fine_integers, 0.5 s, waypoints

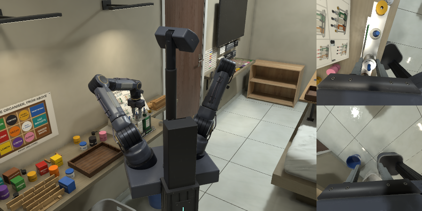R 401 -441 196, 0 1 -100, -100 -4 0, 55. L 489 83 167, 0 -1 -100, -68 -73 1, 37. Base. Camera -1138 338 982, 88 -22 -41, -25 -97 -2
40136,-44069,19621,-22650,21697,35,5508,48906,8330,16710,29146,-11444,86,3670,0,0,0

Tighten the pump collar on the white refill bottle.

40149,-44074,19600,-22651,21700,12,5508,48790,8424,16340,19054,-24921,-36,37,0,13,0
